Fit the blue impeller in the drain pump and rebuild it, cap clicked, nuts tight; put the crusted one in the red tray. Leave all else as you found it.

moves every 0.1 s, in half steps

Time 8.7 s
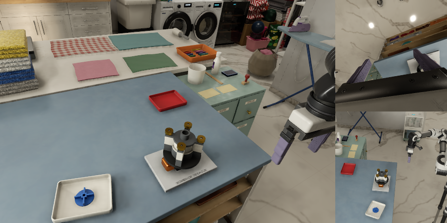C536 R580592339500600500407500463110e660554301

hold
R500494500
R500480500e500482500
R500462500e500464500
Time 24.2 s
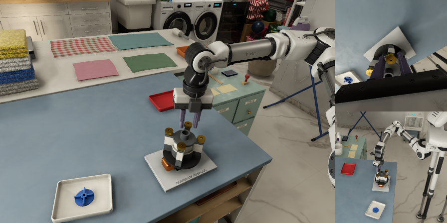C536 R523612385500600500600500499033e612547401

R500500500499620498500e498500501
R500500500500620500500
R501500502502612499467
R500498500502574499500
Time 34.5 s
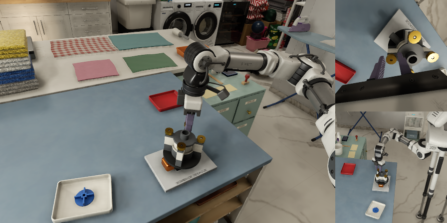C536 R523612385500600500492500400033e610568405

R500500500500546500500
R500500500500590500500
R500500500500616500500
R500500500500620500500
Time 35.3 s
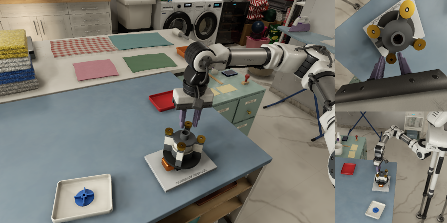C536 R523612385500600500401500488033e612560404

R500500500500620500500
R500498500500620500500
R500498500500620500500e503458489
R500500500500620500500
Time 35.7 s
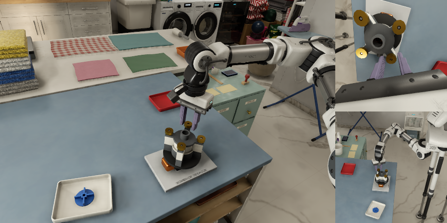C536 R523612385500600500425500566033e612553402

R501500502500620500500
R500500500500620500500e502472491
R500500500500620500500e498496499
R500500500500620500500
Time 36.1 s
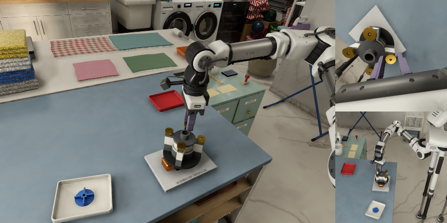C536 R523612385500600500500500600033e612547401

R500500500500620500500e499510502
R500500500499620498500
R500500500500620500500e496504501
R501498502502620499500e499504502
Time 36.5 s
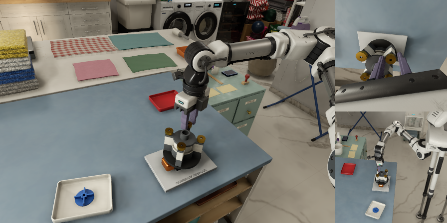C536 R523612385500600500575500567033e612547400

R500500500500620500500
R500502500500620500500e498504501
R500500500500622500500e502500499
R499500498500620500500e502498499
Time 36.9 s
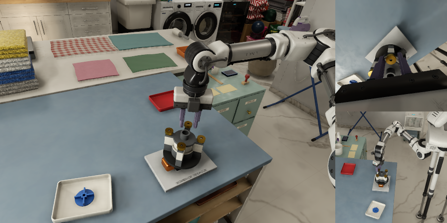C536 R523612385500600500599500488033e612548401

R500500500499620498500e498500501
R500500500499612498467
R500500500500574500500e499494498
hold
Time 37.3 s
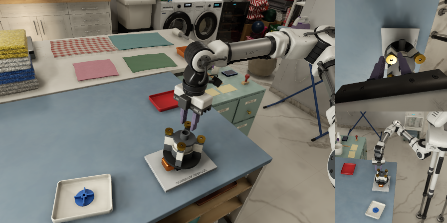C536 R523612385500600500566500425033e612546400

R500500500500506500500
hold
hold
hold
hold
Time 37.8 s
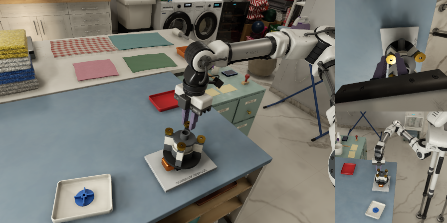C536 R523612385500600500564500423023e612546400

R500500500500452500500
R500500500500404500500
R500500500500380500500
R500500500500380500500
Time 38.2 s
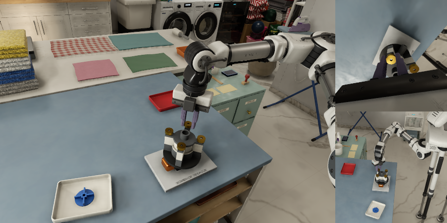C536 R523612385500600500597500476023e612550402

R500500500500380500500e499540511
R500500500498380501500
R500500500498380501500
R502500499500380500500
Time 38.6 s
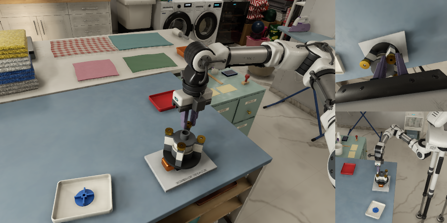C536 R523612385500600500588500548023e611558404

R502500499500380500500
R502500499500380500500e498536507
R502500499498380501500
R502500499498380501500
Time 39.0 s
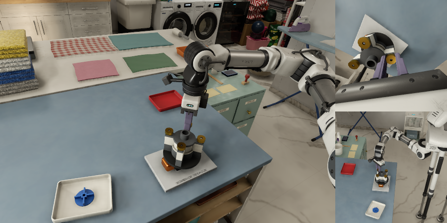C536 R522612385500600500512500599023e610564405

R502500499498380501500
R502500499498380501500
R502500501498380501500e502500499
R502500501498380501500e506490498
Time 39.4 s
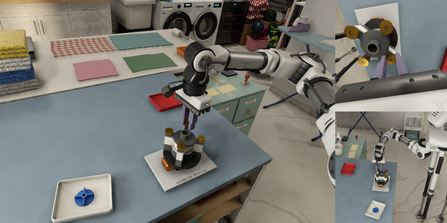C536 R522612385500600500434500575023e610567405

R502500501500380500500
R501500502500380500500
R501500502500380500500e498506501
R501500502500380500500e499488498
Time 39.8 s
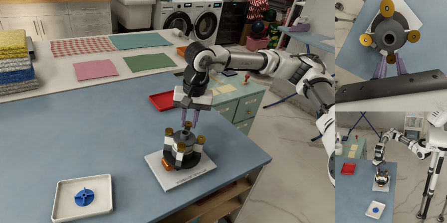C536 R523612385500600500400500501023e610568405

R501500502500380500500
R501500502500380500500
R501500502500380500500e500500500
R501500502498380501500e501484498
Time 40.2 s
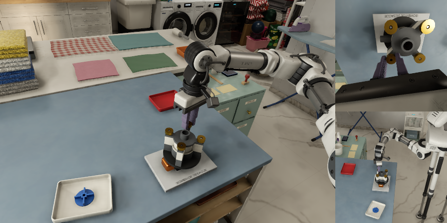C536 R523612385500600500433500426023e610568405

R499500502498380501500
R499500502500388500510
R498500501500426500500
hold
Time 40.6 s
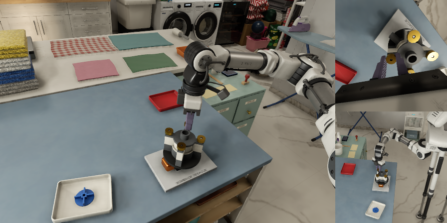C536 R523612385500600500491500400031e610568405

R498502501498494501500
R500502500500508500500
R502500499500548500500
R500498500500594500500
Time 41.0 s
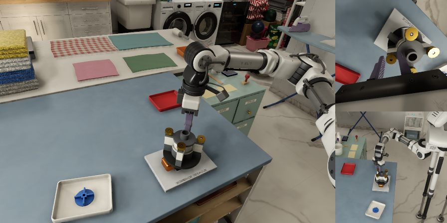C536 R523612385500600500471500404033e610567405

R500500500500620500500
R500500500500624500500
R500500500500624500500
R500500500500624500500
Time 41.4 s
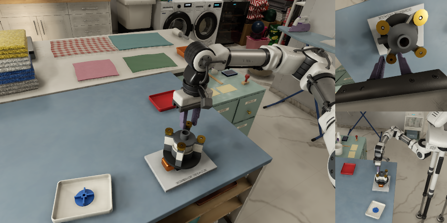C536 R523612385500600500408500461033e611562404

R500500500500624500500
R500500500500624500500
R501500502500624500500
R500500500500624500500
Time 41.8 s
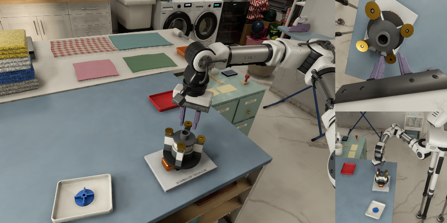C536 R523612385500600500411500545033e612556403

R500498500499624498500
R500498500500624500500
R500500500500624500500
R502500499500624500500e500476492
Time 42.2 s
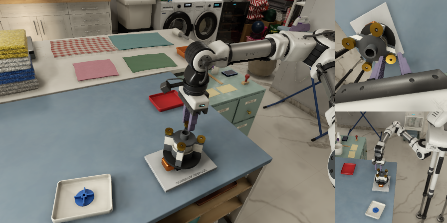C536 R523612385500600500467500594033e612548401

R500500500500624500500e501492498
R500500500500624500500e499496498
R500500500500624500500e501506502
R500500500501616498467
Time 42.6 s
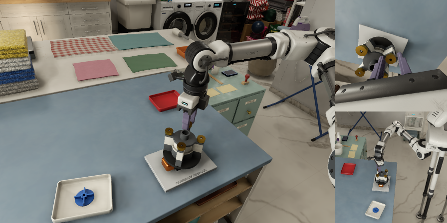C536 R523612385499600500560500580033e612547401

R500500500499574498500
R500500500500530500500
hold
hold
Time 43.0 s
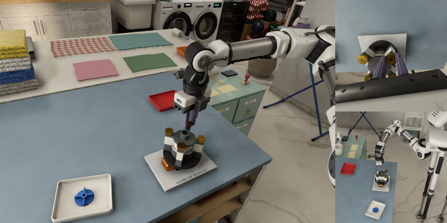C536 R523612385500600500576500564023e612546400

hold
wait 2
R501500502500458500500
R501498502500416500500
R501498502500394500500
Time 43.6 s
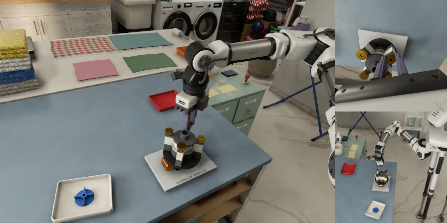C536 R523612385500600500556500583023e612548401

R501498502500392500500e497538511
R501498502500392500500
R501498502500392500500
R500498500500392500500
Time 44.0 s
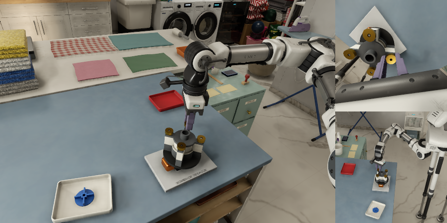C536 R523612385500600500484500599023e612555403

R500496500500392500500
R500496500498392501500
R500496500498392501500
R500496500498392501500
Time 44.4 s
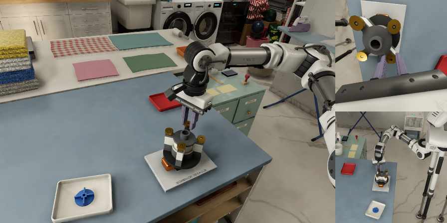C536 R523612385500600500426500568023e611561404

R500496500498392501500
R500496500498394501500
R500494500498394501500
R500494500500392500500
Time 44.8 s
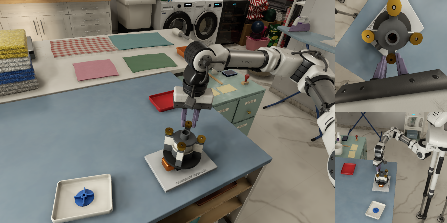C536 R523612385500600500401500490023e610565405

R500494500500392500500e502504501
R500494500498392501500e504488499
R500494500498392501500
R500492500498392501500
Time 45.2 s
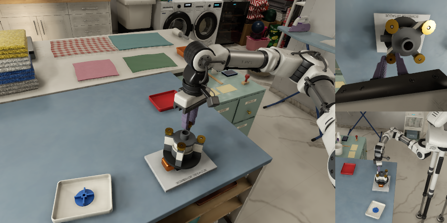C536 R523612385500600500435500424023e610566405

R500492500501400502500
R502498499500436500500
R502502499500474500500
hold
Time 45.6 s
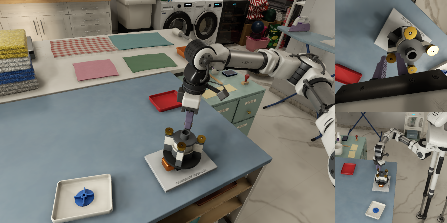C536 R523611385500600500477500403024e610568405

hold
R500494500
R500486500
R500476500
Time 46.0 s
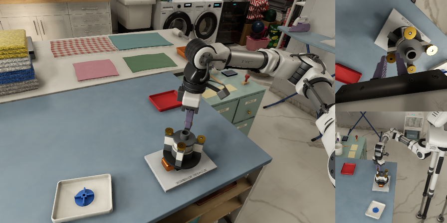C536 R523609385500600500477500403023e610567405

R497472503500506500500
R481472522500542500500e490444493
R464474543499582498500e481430491
R451484561500604500500e467444493
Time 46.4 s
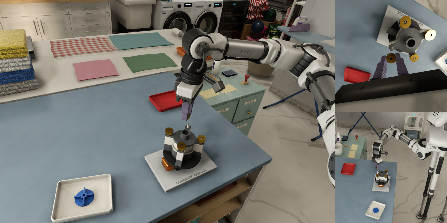C536 R519604389500600500451500413023e608558404

R444498567502608499500
R439510573502608499500
R439518573502608499500
R441528570502608501500
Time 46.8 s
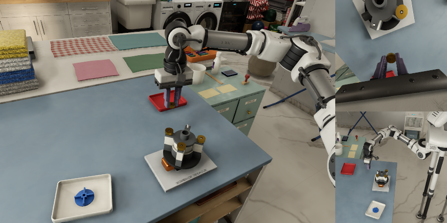C536 R507605403501600499404500471023e597554404

R446540567502608501500
R451554561502608501500
R457566554502608499500
R462576544502608499500
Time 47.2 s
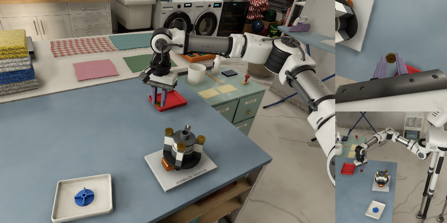C536 R497614415500600499411500545023e587557404

R472586533502608499500
R482592524502608499500
R488592516502608499500
R492580508502604501500
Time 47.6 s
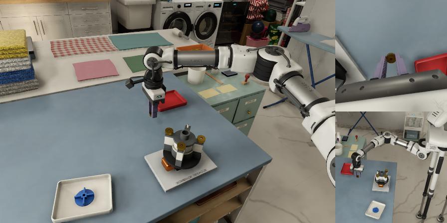C536 R492632421500600500467501594023e580564404

R496566501502592501500
R500548500502558499500
R500534500500522500513
R500518500500504500500
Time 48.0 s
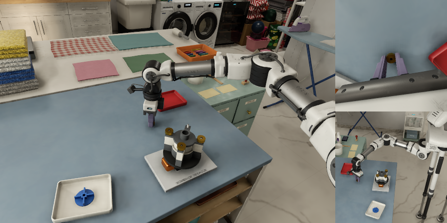C536 R491642421500600500511500599023e579568404

hold
hold
hold
hold
